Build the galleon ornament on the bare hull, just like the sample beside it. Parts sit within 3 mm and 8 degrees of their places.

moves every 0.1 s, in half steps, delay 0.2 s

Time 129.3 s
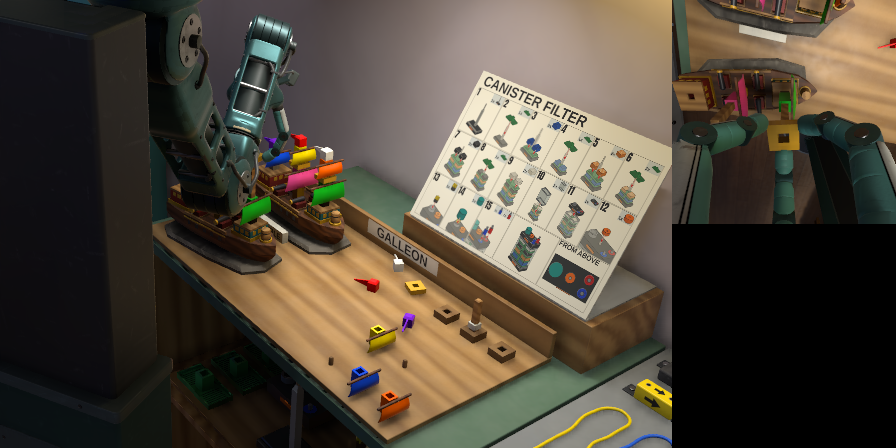C528 R475663627500600500533500406031t500474651i520512651m480511651e466646560

R499522497
R500524500
R500532500
R500544500
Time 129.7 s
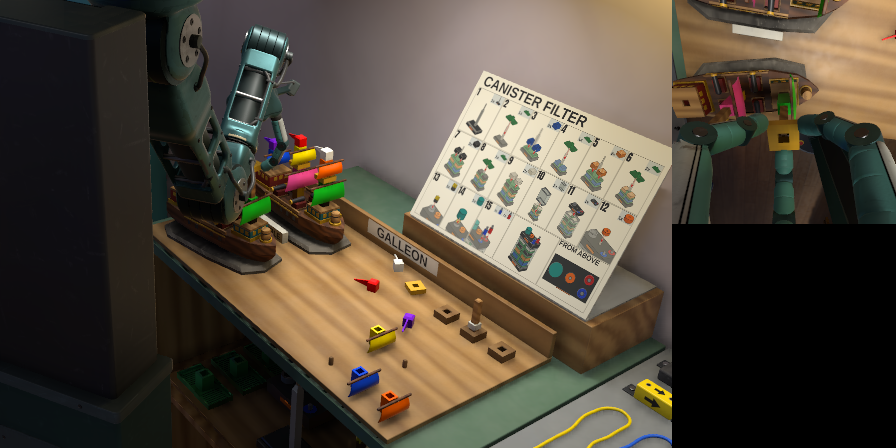C528 R475669626500600500527500404031t500474651i520512651m480511651e465648557

R500550500
R500550500
R500540500
R500524500
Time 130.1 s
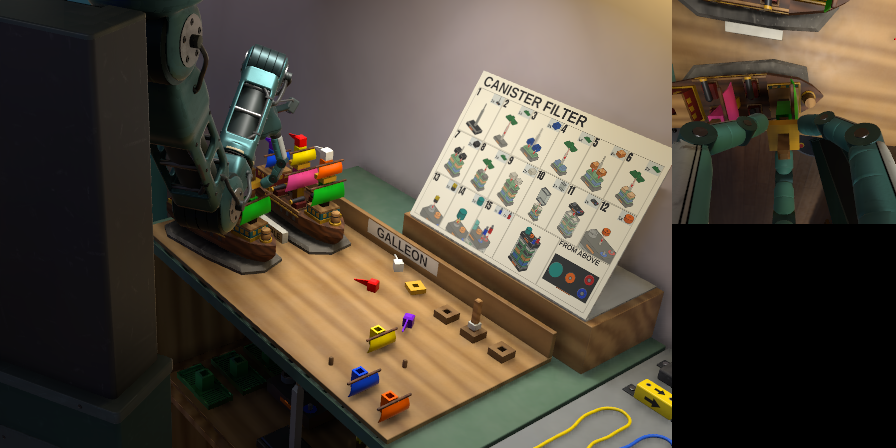C528 R475677626500600500528500404031t500474651i520512651m480511651e464650554

hold
hold
Rt500505499i495496498m506497498
Rt500502499i498499499m502499499
Rt500499500i501500500m499500500
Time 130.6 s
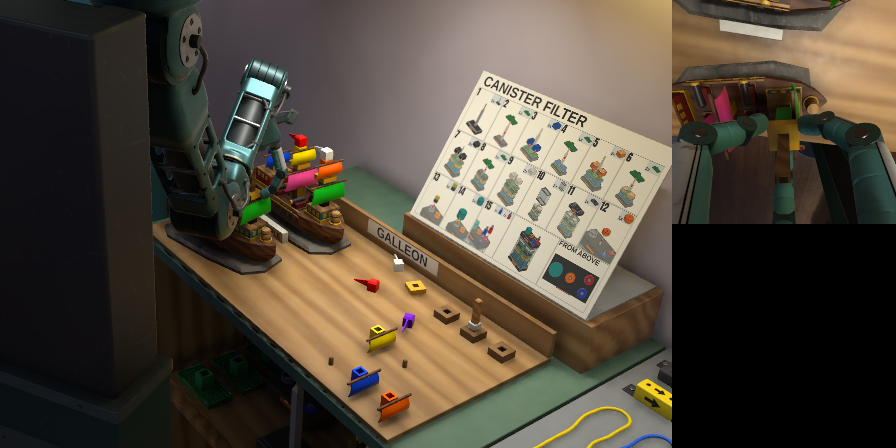C528 R475681626500600500528501404032t500474652i520512651m480511651e463651551

Rt500499500i501501500m499501500
Rt500498500i502501500m498501500
R500502500t500498500i502501500m498501500
Rt500497500i502501500m498501500
R500500500t500498500i503502500m497502500
R500496500i503502501m496502501
R500476500t500499500i503502501
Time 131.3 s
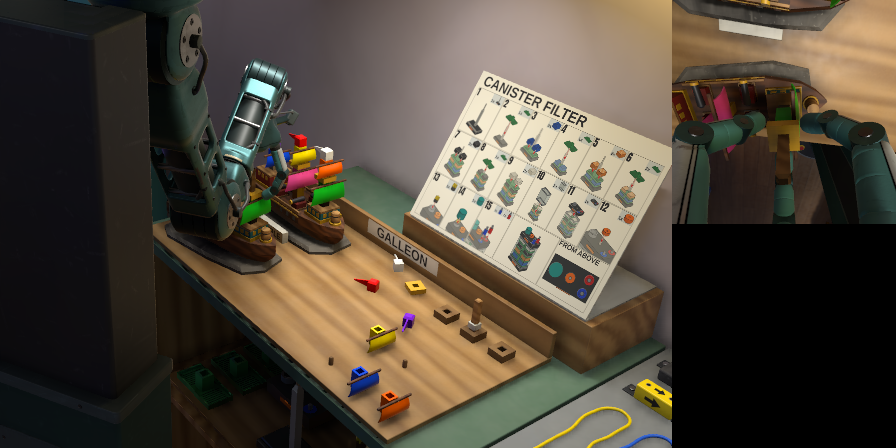C528 R475681626500600500528500404039t500470652i523513651m477513651e463652551

R500452500t500499501m497502501
R503420499i502501501
R513408494500502500500
R546436476500508500500
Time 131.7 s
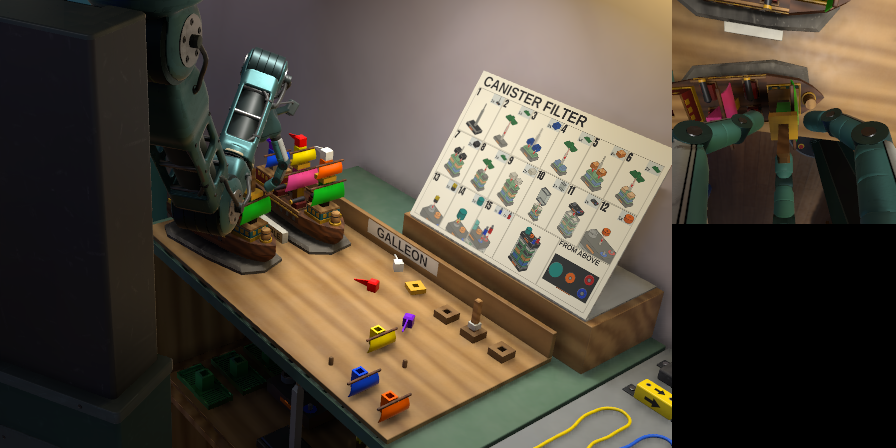C528 R475675626500600500528501404045t500469652i526515652m474515652e464651553

R583482457498516499500
R604514443497520501500
R607524442497520501500
R607528442500522500500
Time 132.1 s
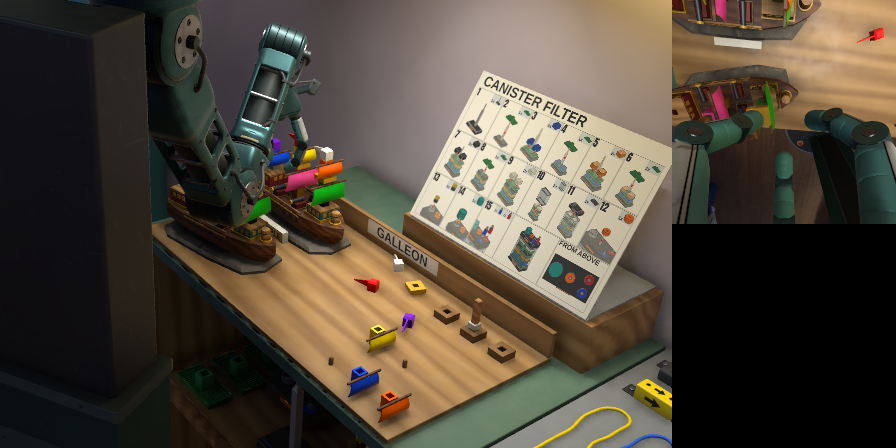C528 R486665620500600500520500402046t500469653i527516653m473516652e469648556

R604526443501522498500
R604528443499520497500
R606526444498520499500
R606526444500520500500
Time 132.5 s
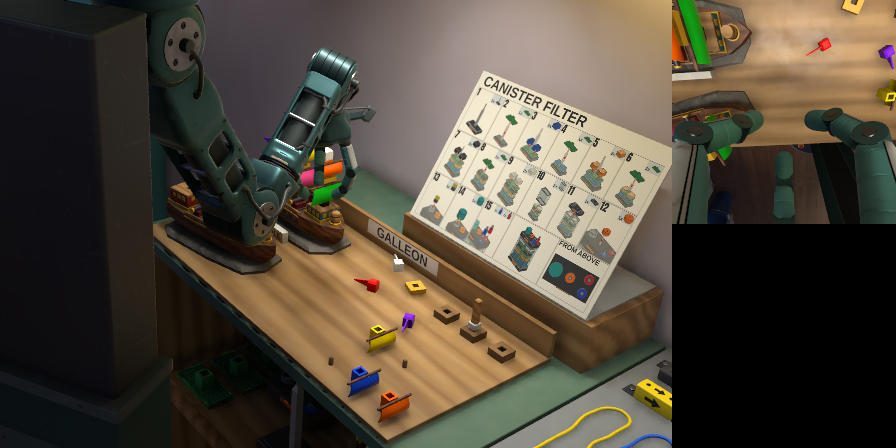C528 R508670608500600500505501400046t500469653i527516653m473516652e476650547

R606526444501520498500
R606526444501520498500
R604526443501522498500
R604526443498522499500
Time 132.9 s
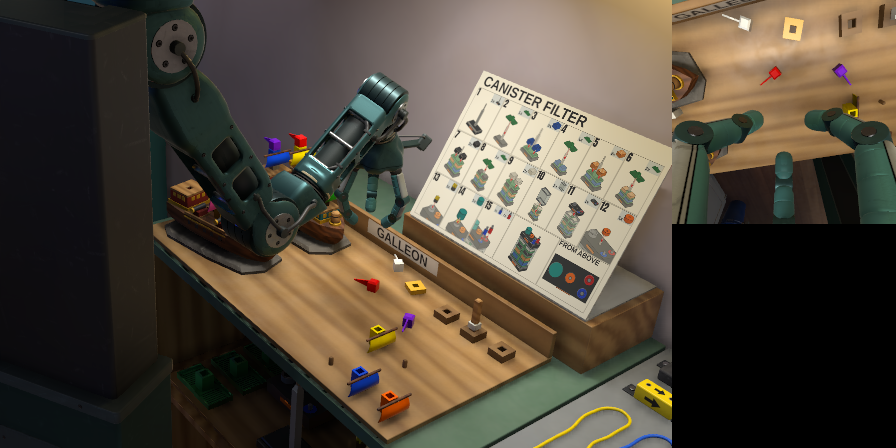C528 R532676595499600500490500401046t500469653i527516653m473516652e486650540

R604526443498520499500
R606524444501520498500
R604526443501520498500
R602526444499520497500
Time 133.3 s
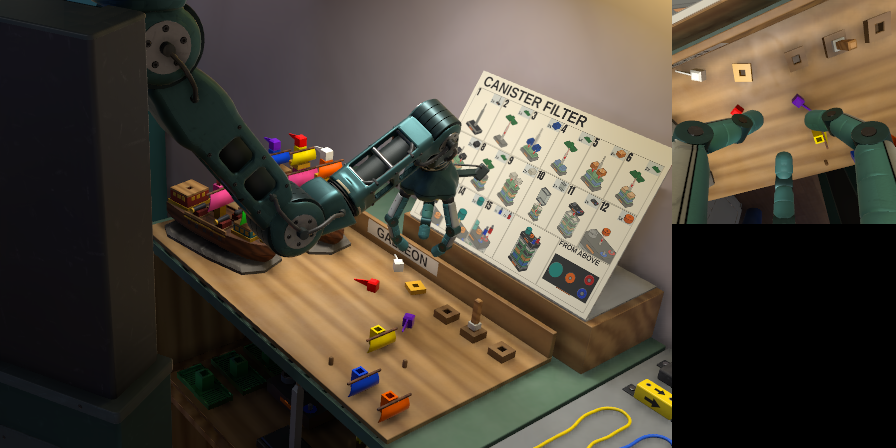C528 R554682584499600500475500403046t500469653i527516653m473516652e496646536

R591528451499518497500
R562536467501512498500
R529540485501506498500
R508528496
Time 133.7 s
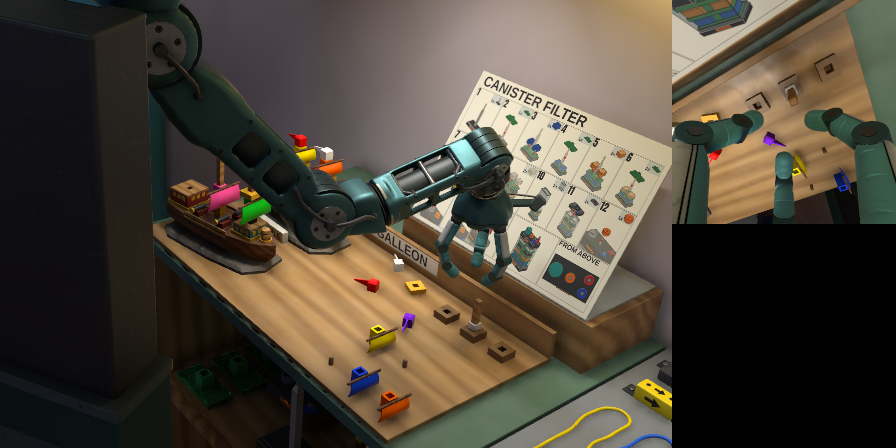C528 R572688574500600500463500407046t500469653i527516653m473516652e505640533

hold
hold
R497500501500500500500
R497504501t500503500i497498500m502499500
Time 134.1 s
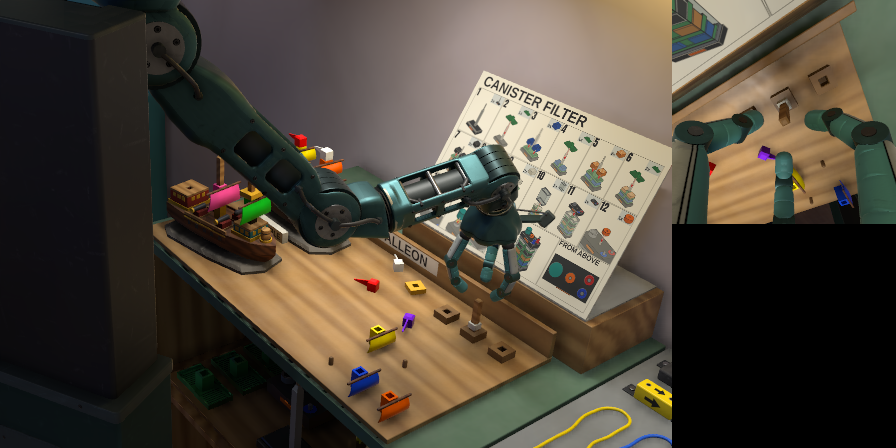C528 R573691573500600500462500407046t500469653i527516653m473516652e505640533

R497520501t500509500i492496500m507496500
R497538501t500502499i498499499m502499500
R497548501t500505498i494497498m506497498
R498546499t500503500i498499500m501499500
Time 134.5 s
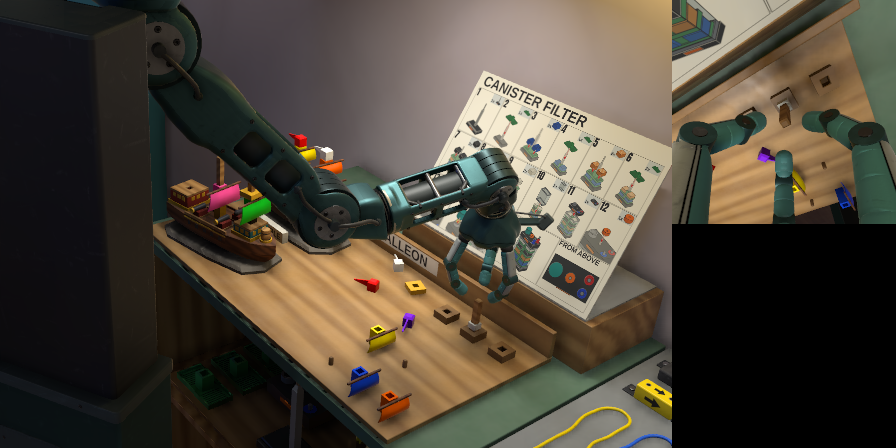C528 R573694573500600500462500407037t500474653i523513653m476514652e505640533

R500528500i497498501m503498501
R500510500t500503501i498499501
Rt500503500i497498500m503498500
R498500499t500503499i497498499m503498499
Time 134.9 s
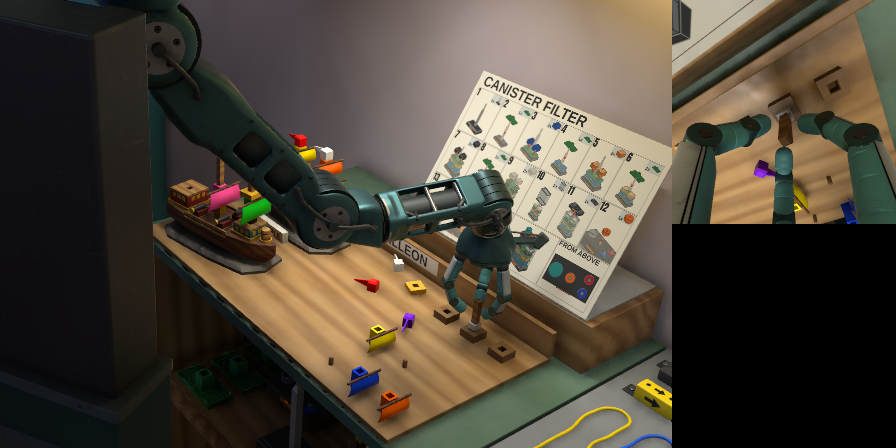C528 R573702573500600500462500407031t500477652i520512653m479512652e505641533

Rt500506498i493496497m507496497
Rt500501500i499499500m501499500
Rt500500501i500500501m500500501
Rt500502501i499499501m501499501
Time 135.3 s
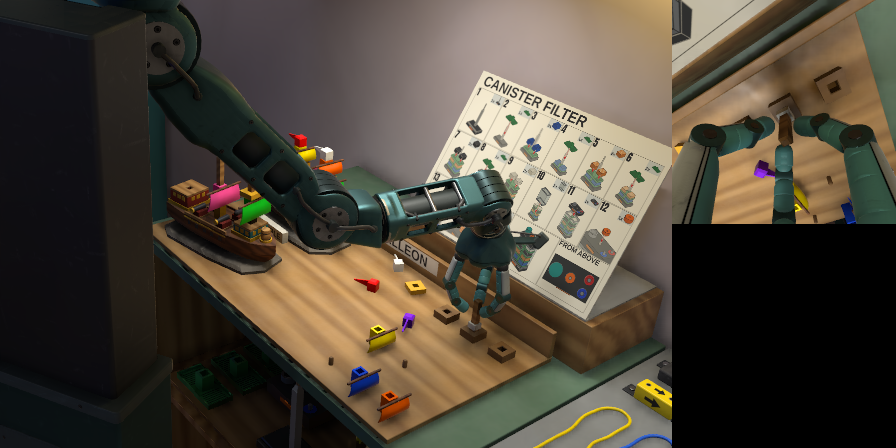C528 R573702573500600500462500407020t500482651i516509651m483510651e505641533

Ri497498501m503498501
Rt500505500i496498500m504498500
Rt500505500i496498500m504498500
Ri496497500m505497500
Rt500505500i496498500
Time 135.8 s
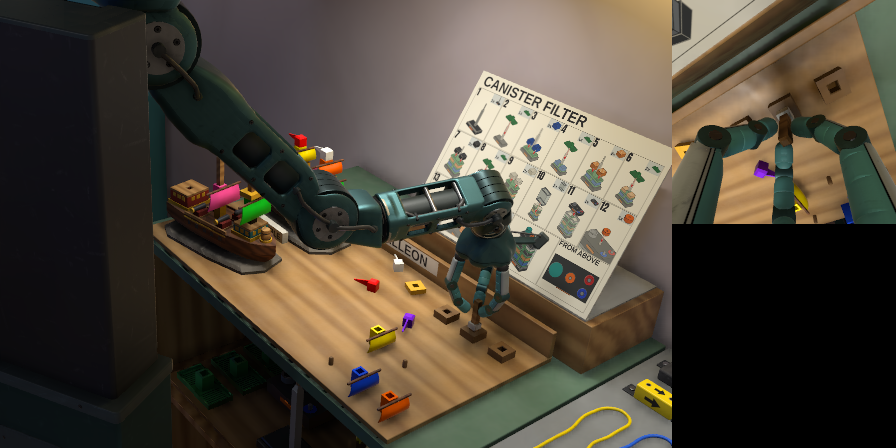C528 R573702573500600500462500407016t500484652i514508653m485509653e505641533

Rt500503500i498499500m502499500
Rt500503498i496498497m504498497
Rt500506496i492495494m508495494
Rt500508495i489493493m512493493
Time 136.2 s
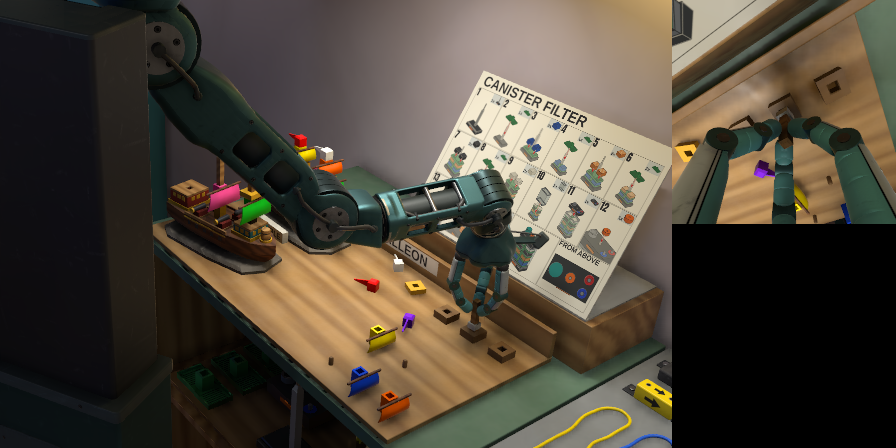C528 R573701573500600500462500407010t500488653i512507653m488507653e505641533

Rm511494494
R500486500
R499464502
R481446512502492494500
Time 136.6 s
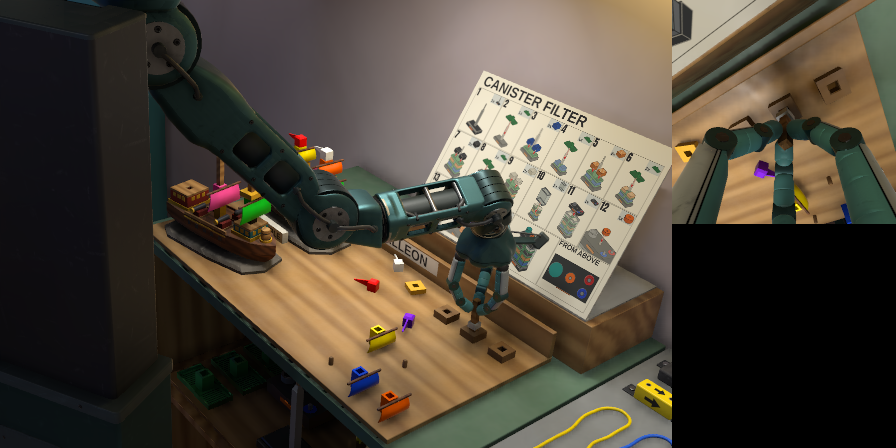C528 R573702573500600500462500407007t500489652i510506652m489507652e505641533

R445444532506478487500
R413448550508468484500
R397454559507462486500
R394458563506460487500
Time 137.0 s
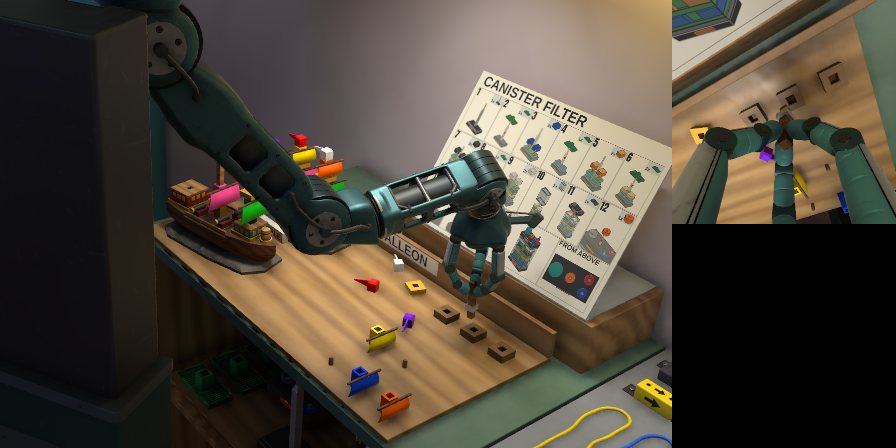C528 R566691577506600503472505404007t500489652i510506652m489507652e496647532

R394460563505460491500
R395460563505460493500
R395460565504458495500
R395460563501458496500
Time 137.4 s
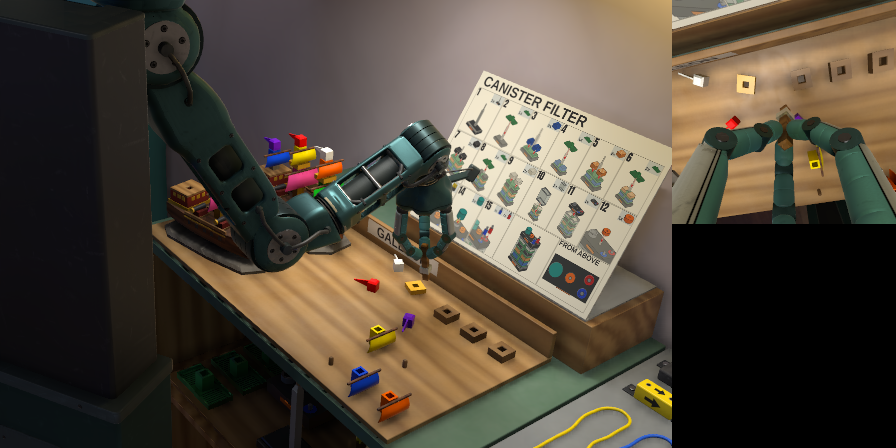C528 R548683588513599509496510401007t500489652i510506652m489507652e487652533

R397460564501460498500
R397460564501460498500
R397460564503460499500
R397460564501460498500
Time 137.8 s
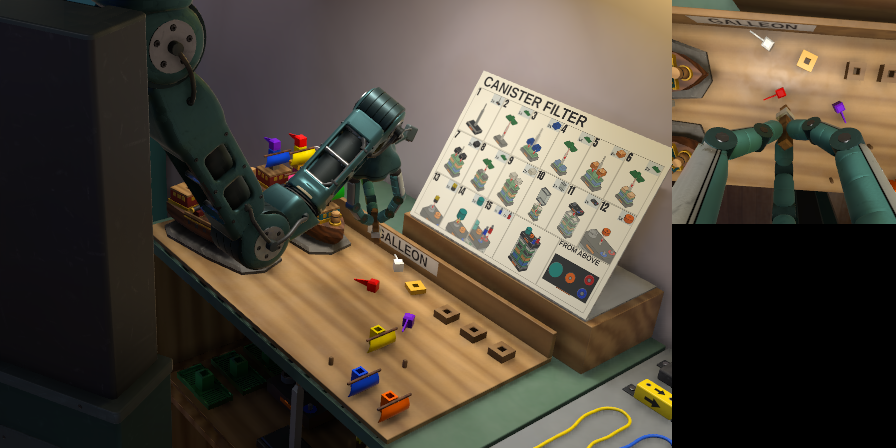C528 R526675601513598514525511404007t500489652i510506652m489507652e481653538

R397458564500460500500
R397458564498460499500
R397458564497460501500
R397460564496460501500
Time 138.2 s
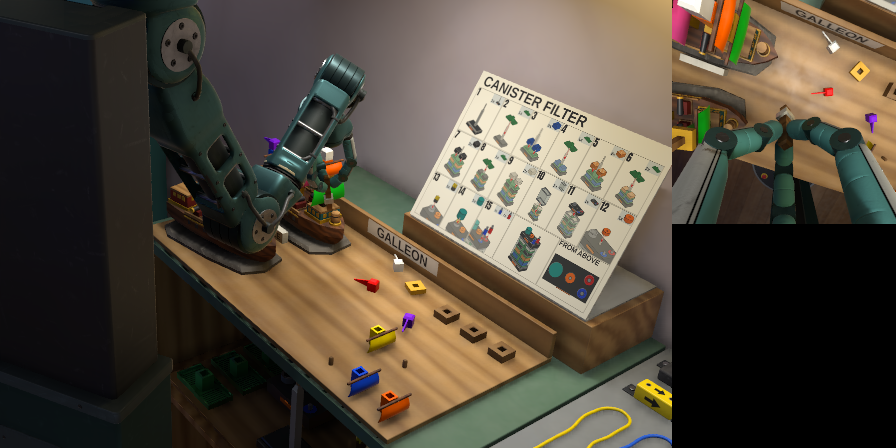C528 R505667615510598518551510414007t500489652i510506652m489507652e477651546

R398460562496460501500i491495495
R397458564496460501500
R397458564496460501500
R397466564494460500500
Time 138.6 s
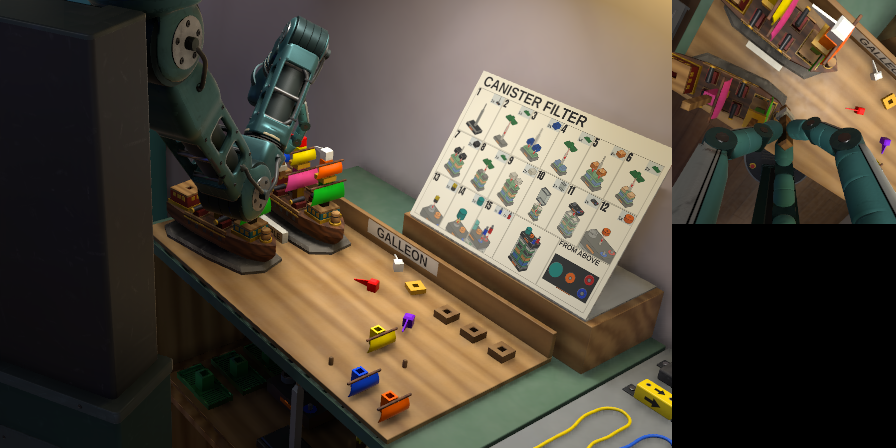C528 R484659628506598517573508432007t500489652i510506652m489507652e473645559

R397480564492460499500
R403510559489462500500
R416552553489466500500
R427582546489472500500
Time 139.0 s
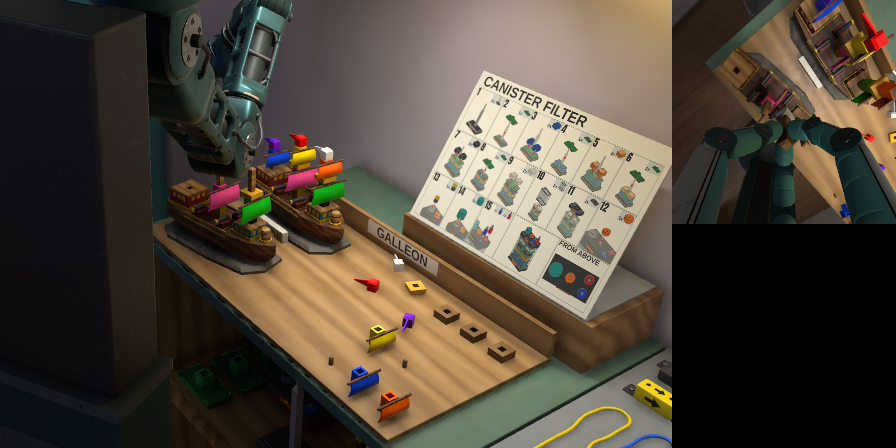C528 R463652641502599513589504455007t500489652i510506652m489507652e466635573

R434588543487474500500
R446578534487478500500
R467568520492486499500
R489552509
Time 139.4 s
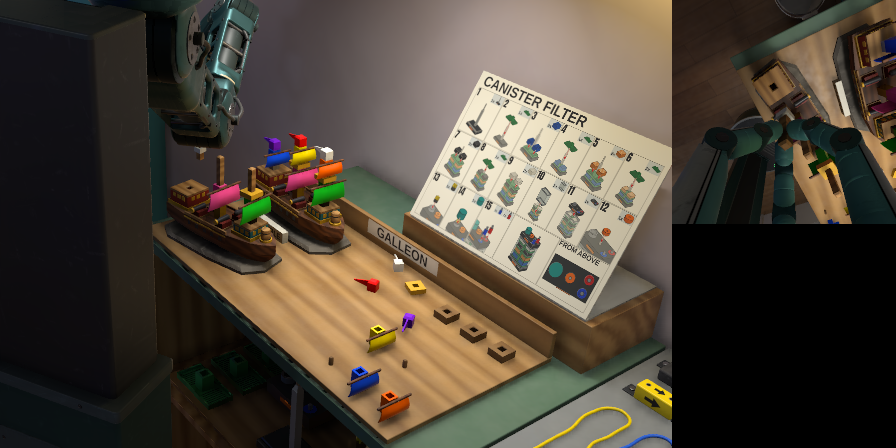C528 R445667651500600503597500477007t500489652i510506652m489507652e457624583

R499528502500500500500
hold
hold
hold
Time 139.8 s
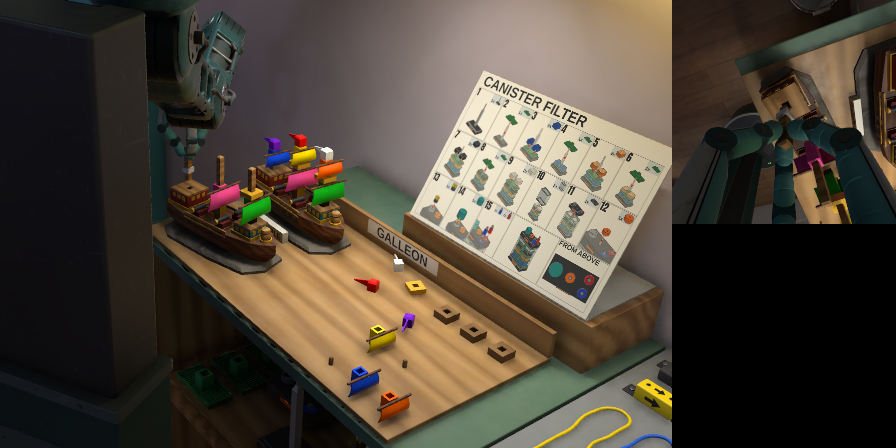C528 R442676653501600499598499481007t500489652i510506652m489507652e456623584

R502504501497510501500
R503510503494520500500
R504516501494520500500
R502518501496514499500
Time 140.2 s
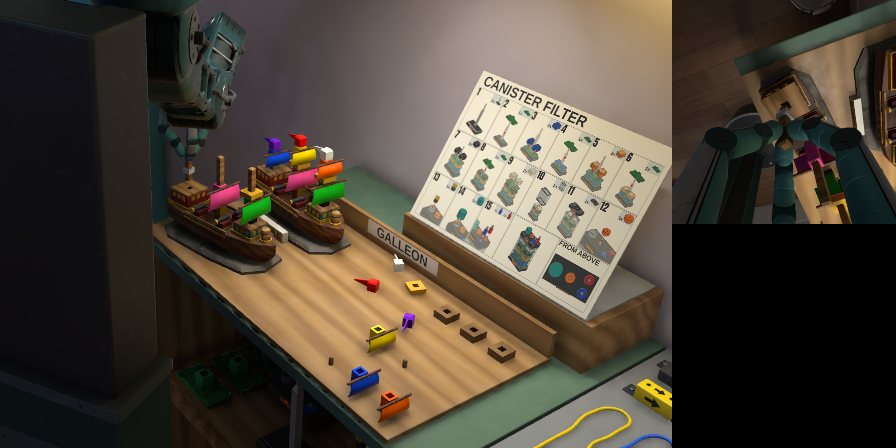C528 R442676653500600499597500477007t500489652i510506652m489507652e456622584

R501520498
R500520500
R500522500
R500524500
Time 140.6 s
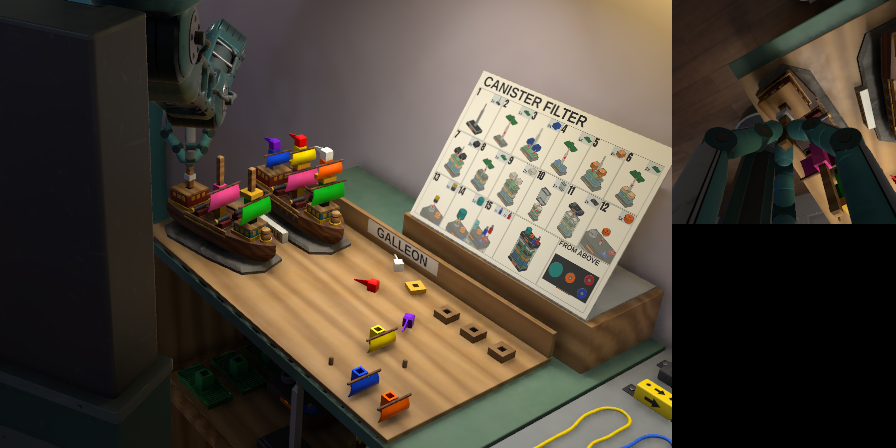C528 R443680653500600496595498469007t500489652i510506652m489507652e456623584

R500516500
hold
hold
Rt500505498i493497497m508495496
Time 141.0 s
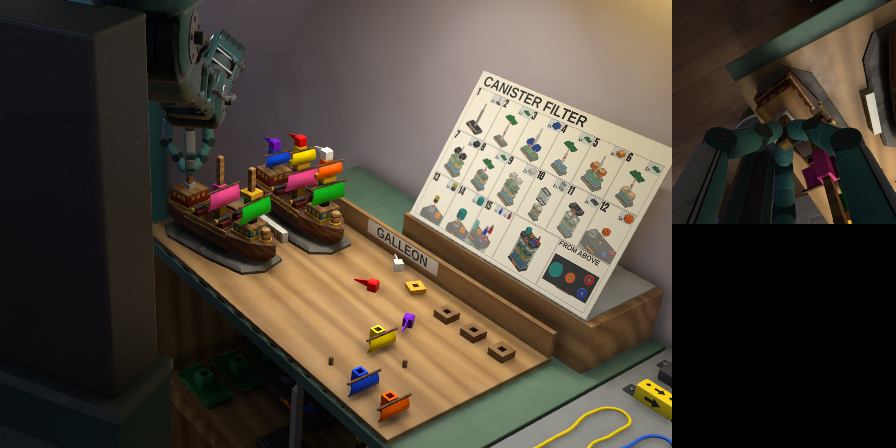C528 R442684653500600496595498469007t500489652i510506652m489507652e456622584

Rt500502499i498499499m503498499
Rt500499500i501500500m499500500
R500502500t500499500i501501500m499501500
Rt500498500i501501500m498501500
Rt500498500i502501500m498501500
Rt500496500i504502500m496502500
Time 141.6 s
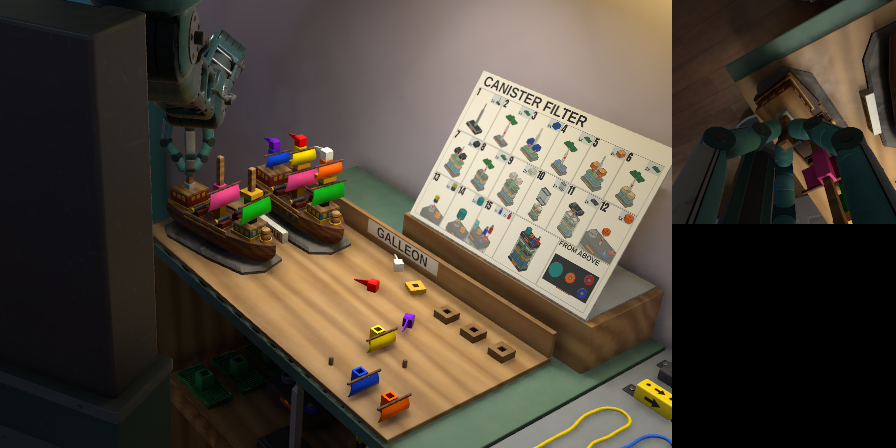C528 R442684653500600496595498469011t500487652i512507652m487508652e456622584

Rt500496500i503502500m497502500
Rt500496500i503502500m498501500
Rt500497500
R500496500
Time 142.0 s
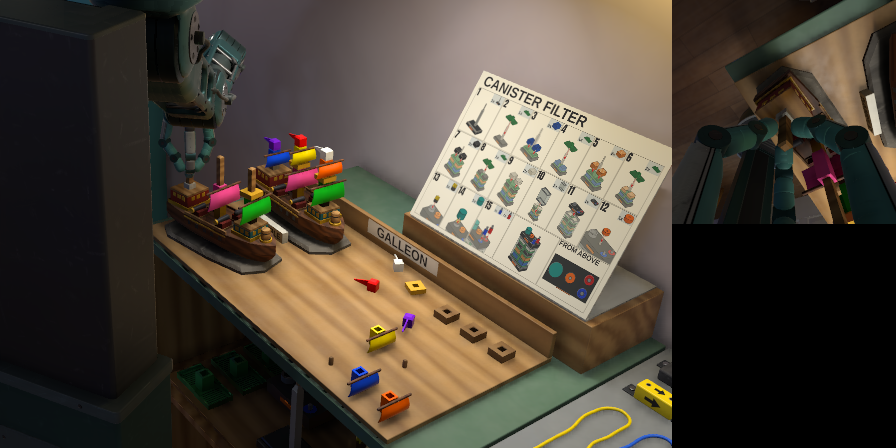C528 R442684653500600496595498469018t500484652i515509652m484509652e456622584

R500484500
R500468500
R500456500
R500452500
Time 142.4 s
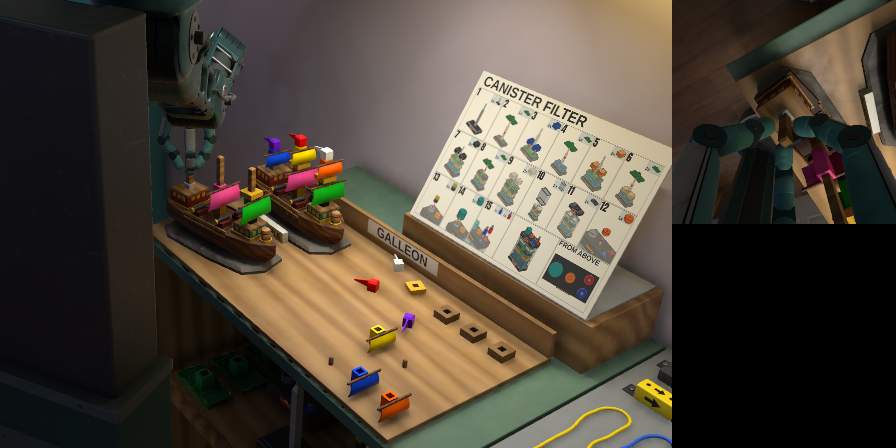C528 R442682653500600496595498469021t500481652i516509652m484509652e456623584

R500466500
hold
hold
hold
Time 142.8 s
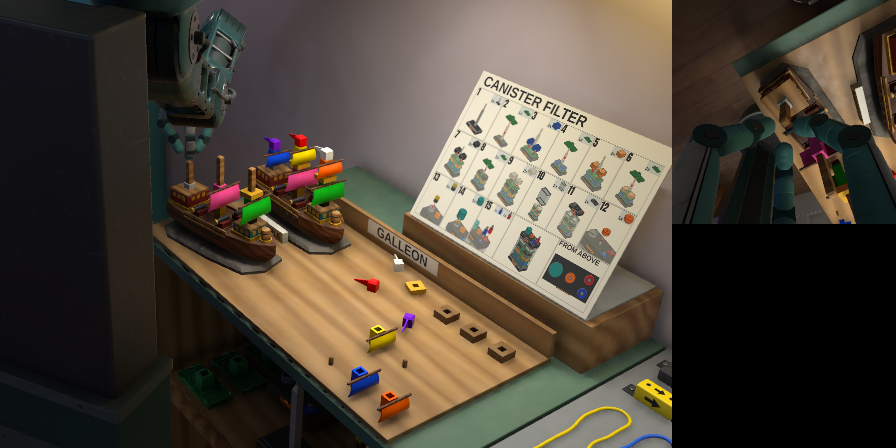C528 R442674653500600496595498469021t500481652i516509652m484509652e456622584

R500496500
R500484500e500484500
R500468500e500468500
R500452500e500456500
R501446498e500456500
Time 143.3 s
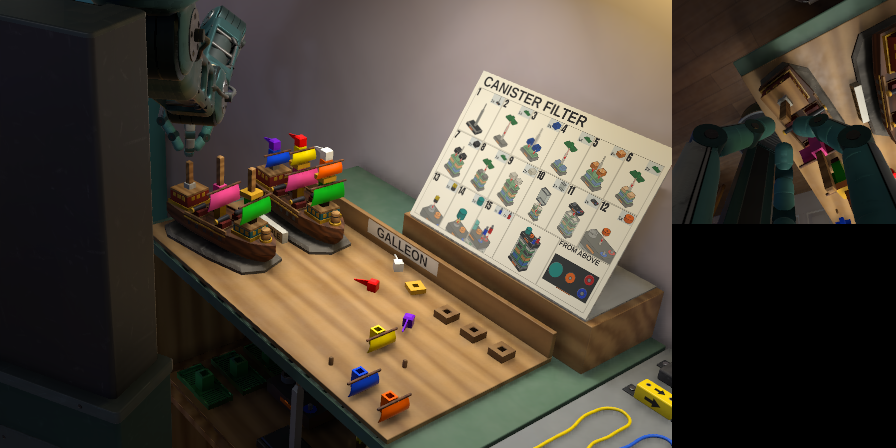C528 R442672653500600496595498469021t500481652i516509652m484509652e456621584

R501450498e500456500
R500456500e500456500
R500460500e500458500
R500458500e500458500
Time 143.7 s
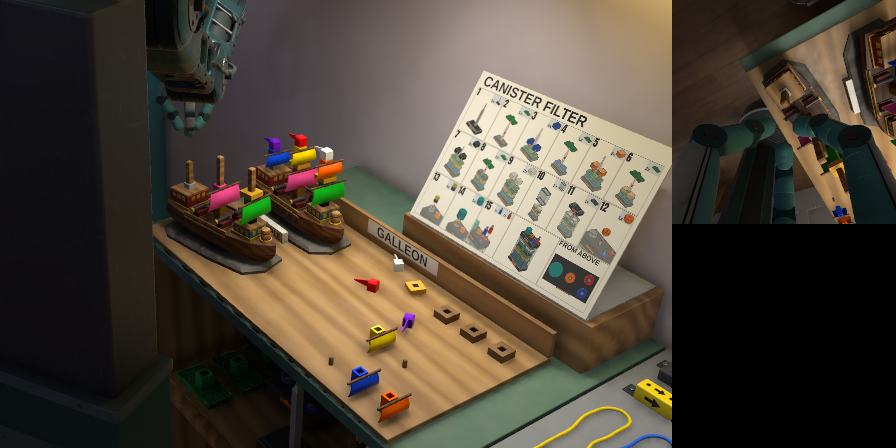C528 R442662653500600496595498469021t500481652i516509652m484509652e456612584

R500458500e501458498
R500466500e501460498
R500482500e501470498
Re501486498
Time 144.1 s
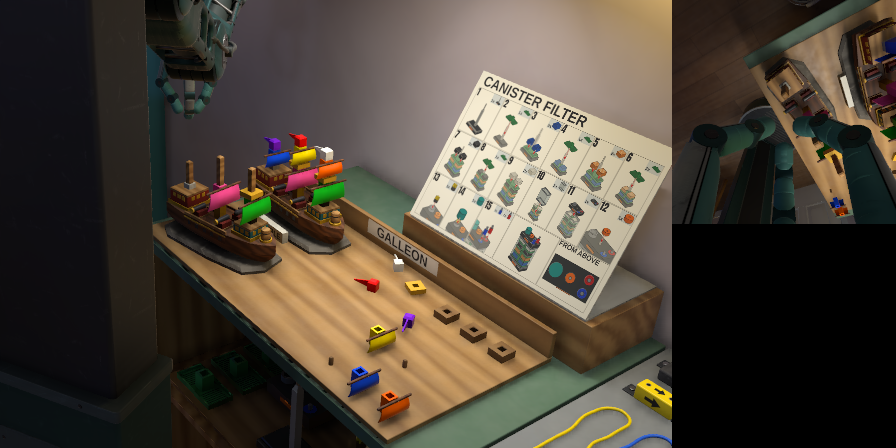C528 R442653653500600496595498469021t500481652i516509652m484509652e456602584

hold
hold
hold
R512492489500502500500t500498500i502501500m498501500
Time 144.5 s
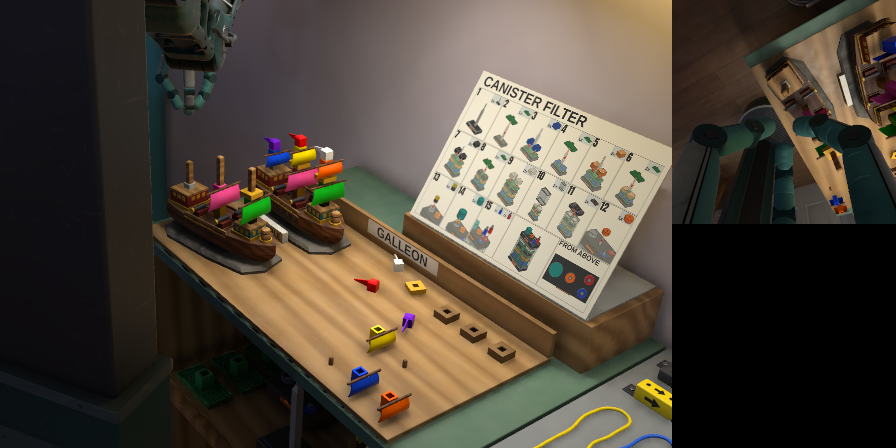C528 R442652653500600496595498469021t500481652i516509652m484509652e456600584

R528492476501504498500t500492500i507504500m494504500
R549510449499506497500t500487500i511507500m489506500
R563530429499506497500t500485500i513507500m487507500
R571540412498508495500
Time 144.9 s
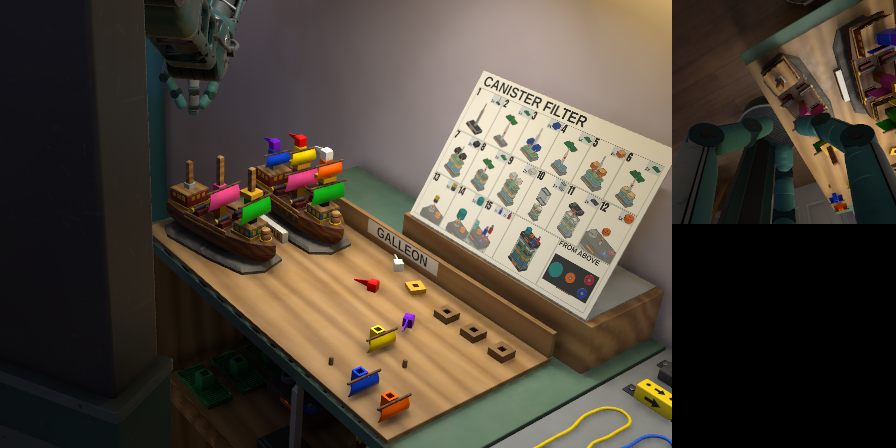C528 R446651650501600496594498467029t500477652i519511652m481511652e457603582

R569540405498508495500
R565538400496510494500
R560536396496510494500
R560534396498510495500
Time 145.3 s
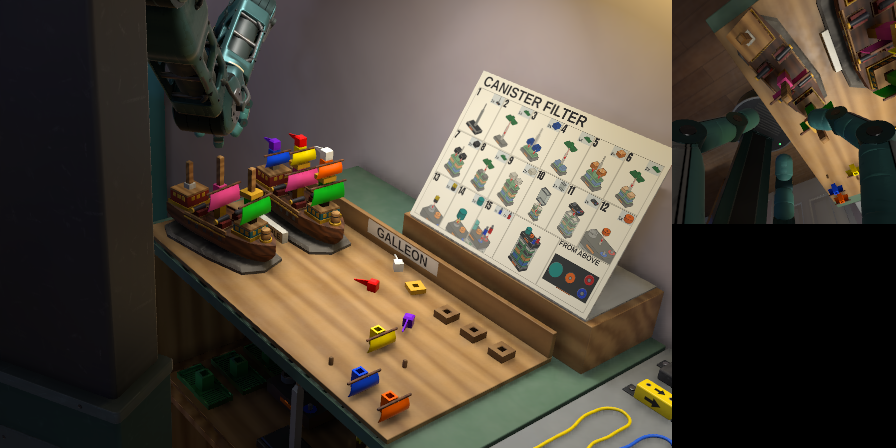C528 R460659632504600495592495462054t500464652i530517652m470517652e462618568

R561532396498510495500
R566534402498510495500
R570536403498510493500
R573540407502510494500
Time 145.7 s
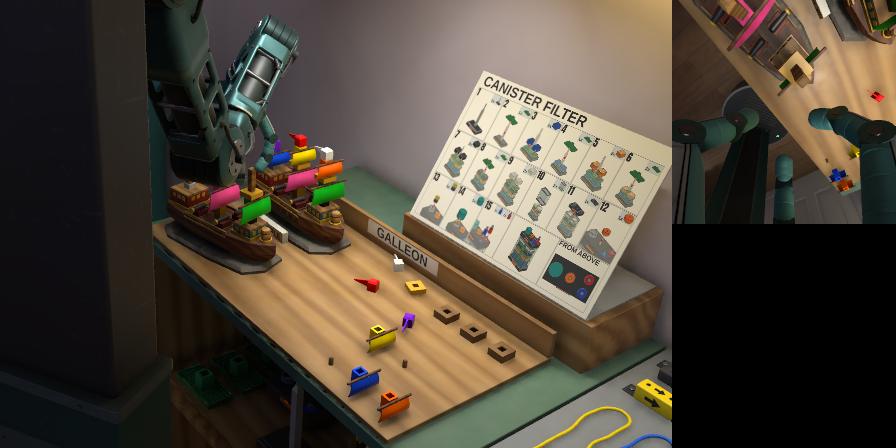C528 R473666611507600494589491455055t500464652i531518652m469518652e464630550

R573542407503512497500
R569542405503512497500
R564540402505512498500
R563536399506512496500
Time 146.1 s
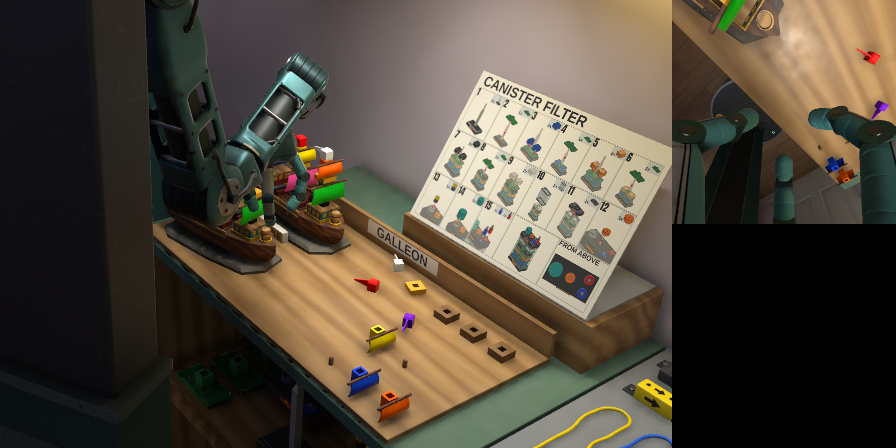C528 R489675589509599495585490447055t500464652i531518652m469518652e464637530

R563536399506514496500
R566536402506516496500
R570536403506516496500
R573534405504516495500
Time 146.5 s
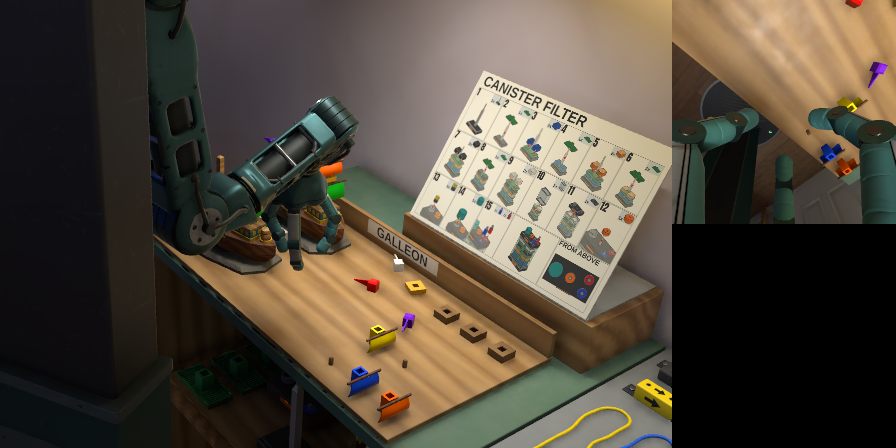C528 R502683569510599499579491439055t500464652i531518652m469518652e460639518

R575534405501516496500
R576534408501516496500
R577534406501514496500
R576532404501514498500
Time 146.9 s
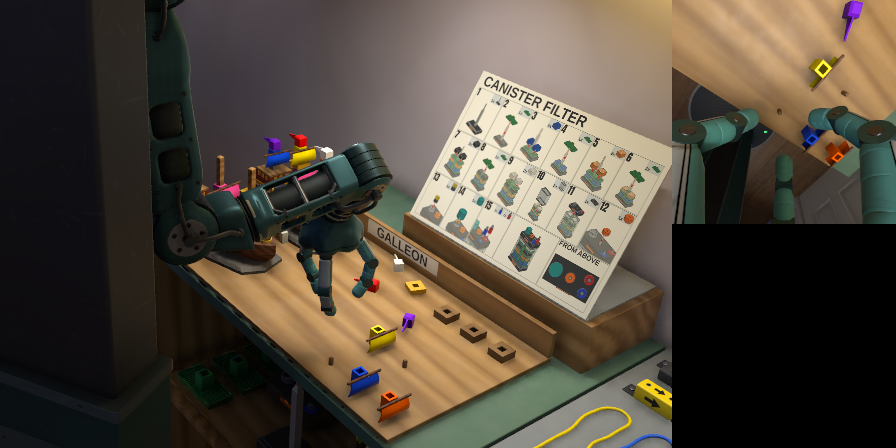C528 R515689552512599501572492431055t500464652i531518652m469518652e459639515

R570530402501514498500
R565528400503514499500
R554528405503512499500
R538528428501508498500
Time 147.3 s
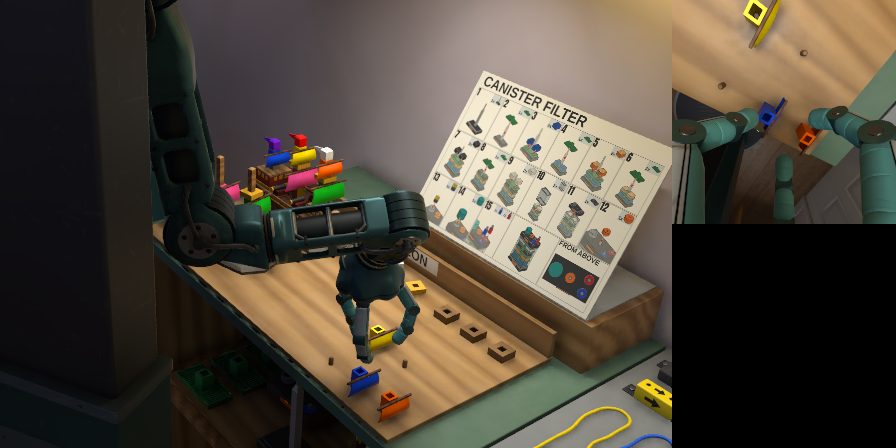C528 R530696532513599502565493424055t500464652i531518652m469518652e466638513

R520530456500504500500
R507520481498502499500
R502508494
hold
